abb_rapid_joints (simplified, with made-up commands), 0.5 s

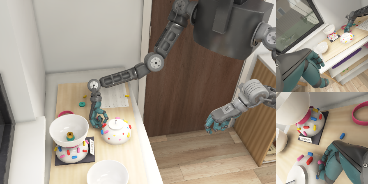R joints 36 0 47 50 18 -80 15, 614 -305 40, -1 90 -43, 72 -29 -63, 3, tips 18 33 106, 19 58 108, 7 44 68, -10 42 61. L joints 32 51 -22 115 66 -79 -2, 518 242 313, 0 0 -100, -77 64 0, 40, tips 15 -19 125, 23 -74 125, 6 -74 125, -10 -40 66. Torso joints 458. Base. Camera 1408 491 1183, -62 -46 -63, -62 78 4
T_ROB_R: MoveAbsJ [35.9,0.1,46.9,50.4,18.4,-79.8,14.6], v10, fine, tool0;
T_ROB_R: g_MoveTo 2.7;
T_ROB_R: Set_thumb [17.5,33.2,105.6];
T_ROB_R: Set_index [18.6,58.0,107.8];
T_ROB_R: Set_middle [6.7,43.8,68.1];
T_ROB_R: Set_ring [-9.8,41.6,60.6];
T_ROB_L: MoveAbsJ [31.8,51.3,-22.4,115.2,66.4,-79.0,-2.3], v10, fine, tool0;
T_ROB_L: g_MoveTo 40.1;
T_ROB_L: Set_thumb [14.7,-19.2,124.6];
T_ROB_L: Set_index [23.3,-74.1,125.4];
T_ROB_L: Set_middle [6.1,-74.5,124.8];
T_ROB_L: Set_ring [-10.2,-40.3,66.2];
Set_torso [457.6];
Set_base [0.0,0.0,0.0];

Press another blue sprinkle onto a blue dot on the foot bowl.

T_ROB_R: MoveAbsJ [39.0,4.9,45.9,45.8,18.9,-79.9,11.0], v80, fine, tool0;
T_ROB_R: g_MoveTo 11.7;
T_ROB_R: Set_thumb [17.5,27.2,106.6];
T_ROB_R: Set_index [17.6,66.0,107.8];
T_ROB_R: Set_middle [6.7,43.7,73.7];
T_ROB_R: Set_ring [-9.9,40.6,64.9];
T_ROB_L: g_MoveTo 39.8;
T_ROB_L: Set_thumb [14.7,-19.5,123.9];
T_ROB_L: Set_index [23.3,-74.3,125.5];
T_ROB_L: Set_middle [6.0,-74.7,124.9];
T_ROB_L: Set_ring [-10.3,-40.3,65.7];
Set_base [0.0,0.1,0.0];
